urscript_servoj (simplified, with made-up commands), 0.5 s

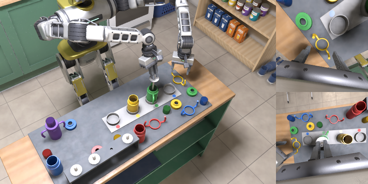R joints 119 -9 -114 69 -71 68 65, 505 106 208, 34 5 -94, 13 -99 0, 12. L joints 109 53 -123 91 -79 73 -14, 480 319 88, 0 1 -100, -73 -68 -1, 75. Torso joints 390. Base. Camera 1141 -494 1185, -48 38 -79, 58 81 4
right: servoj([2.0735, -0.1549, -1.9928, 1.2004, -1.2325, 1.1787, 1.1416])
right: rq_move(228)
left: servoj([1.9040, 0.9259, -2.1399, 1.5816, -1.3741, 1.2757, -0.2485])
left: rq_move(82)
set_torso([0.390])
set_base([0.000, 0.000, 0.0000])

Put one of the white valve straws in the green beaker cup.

right: servoj([2.0281, -0.1620, -2.0303, 1.2264, -1.2720, 1.1218, 1.1786])
right: rq_move(255)
set_base([0.000, 0.000, 0.0003])
